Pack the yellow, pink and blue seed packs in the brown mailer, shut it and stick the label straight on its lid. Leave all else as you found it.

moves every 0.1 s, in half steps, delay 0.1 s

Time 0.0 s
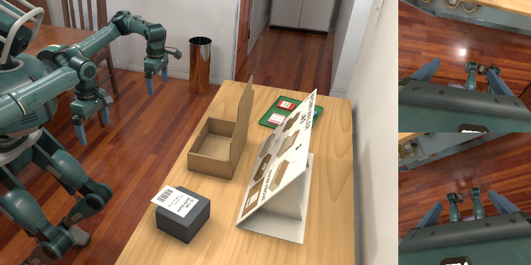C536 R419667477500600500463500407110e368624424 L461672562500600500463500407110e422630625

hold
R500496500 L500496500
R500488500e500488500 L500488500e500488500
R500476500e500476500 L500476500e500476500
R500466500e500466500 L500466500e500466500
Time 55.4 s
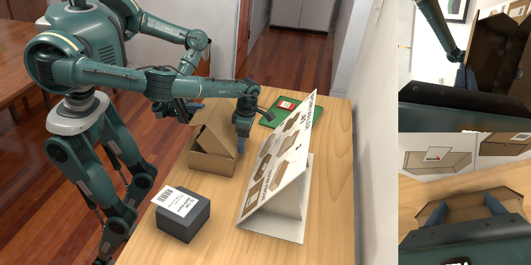C536 R539694499501600500469500405085e472620470 L505666516574462444538592488002e497639594

L506510499501500508500
L510518497504498517511e496512520
L510520497506500523500e494516534
L508520499509500529508e496512540
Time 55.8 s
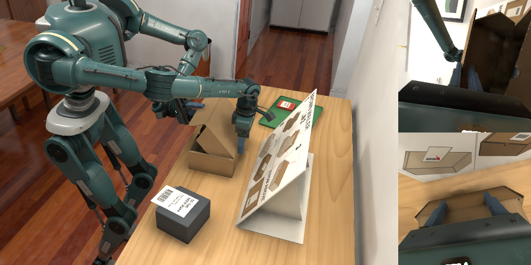C536 R539694499501600500469500405085e472620470 L506668515576467444534594490015e497640596

L508520499510500533500e495510542
L508518499512500536508e493506542
L504520500514500540500
L500520500515500546507
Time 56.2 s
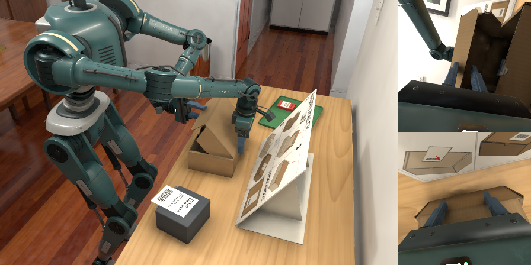C536 R539694499501600500469500405085e472620470 L508672515581489442511599497032e495642604

L498520502517500550500
L496518502518500552504
L494522503518500552500e511460513
L492522503519500550505
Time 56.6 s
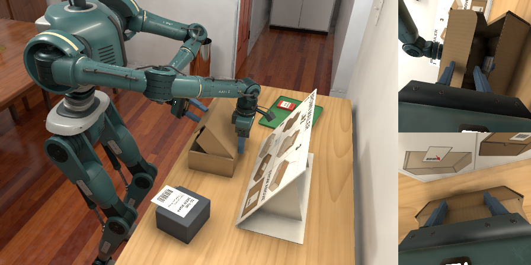C536 R539694499501600500469500405085e472620470 L507676515578526443474596508044e496638610

L492524503516498540500
L492528501513494528504
L496532502510492515500
L498532500508492505500
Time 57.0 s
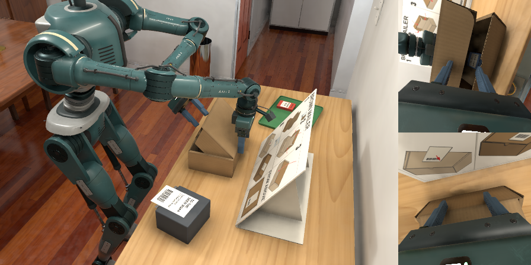C536 R539694499501600500469500405085e472620470 L504681516568553449448584516053e498632610

L498534500504492496500
L498532500503494494500
L496530502506494499500
L496526502509492505500e500508478
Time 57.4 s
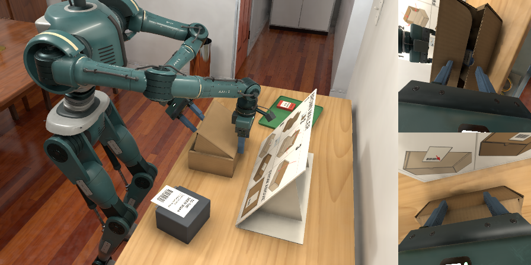C536 R539694499501600500469500405085e472620470 L503687517571553455448584516053e497637605

L494526501509492509500e500506480
L492526503509494511500e500506486
L496518502
hold
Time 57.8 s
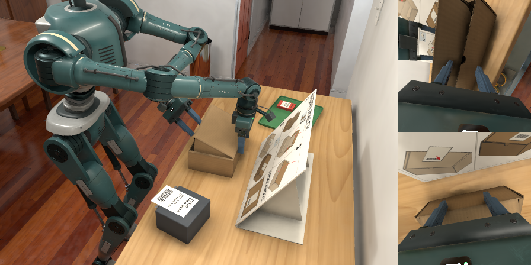C536 R539694499501600500469500405085e472620470 L501692517571559462443580518053e497640601

L504502498502500502500
L504502498
hold
L502500500
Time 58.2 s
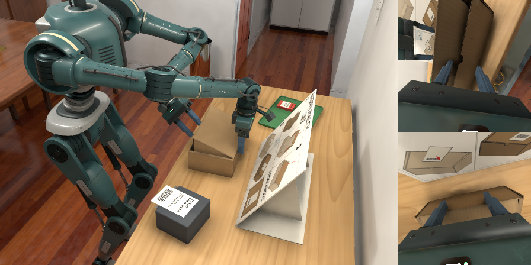C536 R539694499501600500469500405085e472620470 L500693517570561463441579518053e497640601

L489494505502500504500
L477480507501500506500
L481454506502500504500
L496436502
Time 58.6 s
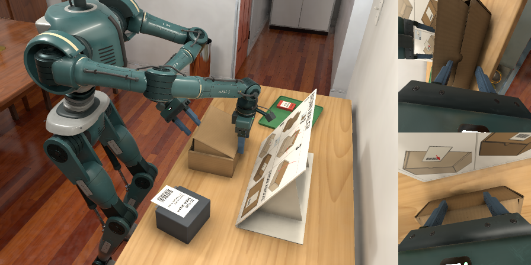C536 R539694499500600500469500405085e472620470 L498691518569563464439577519053e497639601

L519444494
L538464488
L536502488e502490502
L521538492e498508500
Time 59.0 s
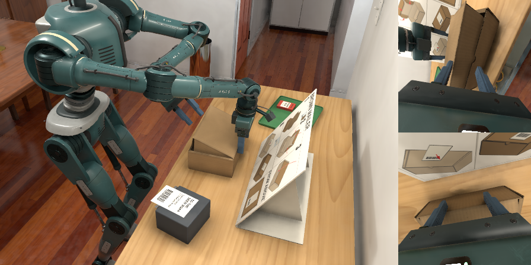C536 R539694500500600500470500405085e472620470 L501680517568564464439577519053e499633602

L506554497
L498556500
L498548502
L498536502
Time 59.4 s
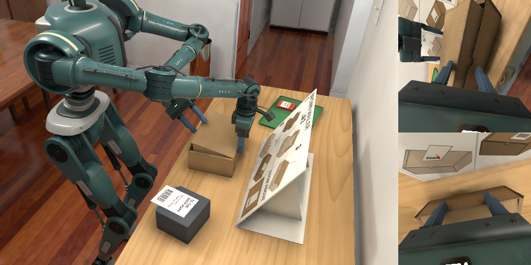C536 R539694500500600500470500405085e472620470 L503689516568563464439577519053e497637602

L498528500
L498524500
L498514500
hold
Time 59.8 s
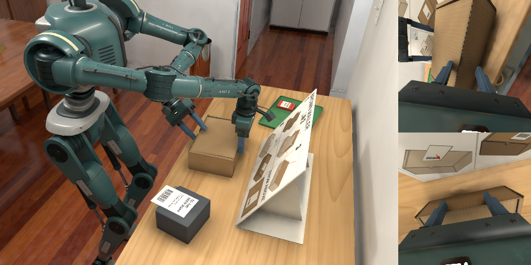C536 R539694500500600500470500405085e472620470 L503696516569563464439577519054e496641602

hold
R508482497 L496484502
R515460496 L494460503e510474503
R509434495498498500500e502458498 L496430504500496504500e514460504
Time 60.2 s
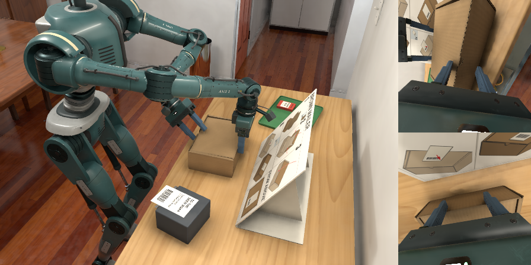C536 R539693499500600500470500405085e473620470 L503695517568563464439577519053e496641602

R495422493494496497496e496442481 L497418508497492508497e511458505
R478442481485490494500 L507434511496486514500
R463472470477484491491 L517462514494478519494
R454488459465476488500 L526484515491470525500
